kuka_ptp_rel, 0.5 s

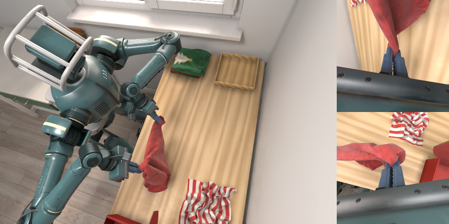R joints 110 76 -78 135 -88 90 29, 382 -264 309, 50 7 -87, 46 -87 19, 3. L joints 95 17 -84 128 -114 93 2, 364 -24 220, 50 -19 -85, -81 24 -53, 4. Torso joints 358. Base. Camera 627 -311 1045, -25 37 -89, 94 29 -14

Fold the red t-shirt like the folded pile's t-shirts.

R: PTP_REL {A1 4.11, A2 -10.85, A3 4.42, A4 -3.35, A5 -2.12, A6 1.02, A7 13.87}
R: GRIP(1.9)
L: PTP_REL {A1 5.72, A2 10.49, A3 3.21, A4 5.09, A5 1.07, A6 2.07, A7 -8.68}
L: GRIP(2.4)
